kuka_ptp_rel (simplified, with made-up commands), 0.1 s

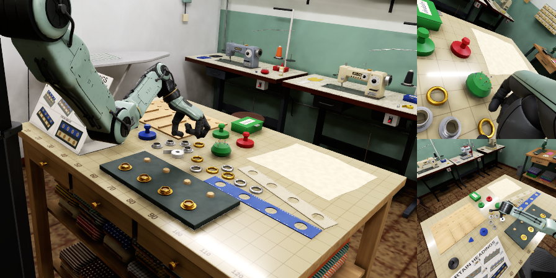R joints -87 35 73 -37 -99 69, 227 635 68, 0 -2 -100, 99 16 0, 27, tips 22 24 129, 22 89 130, 8 52 89, -13 49 79. Torso joints 704. Base. Camera 540 -622 595, -18 91 -37, 97 22 7

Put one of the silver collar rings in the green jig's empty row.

PTP_REL {A1 -0.34, A2 1.81, A3 -4.86, A4 0.06, A5 2.34, A6 1.92}
GRIP(26.7)
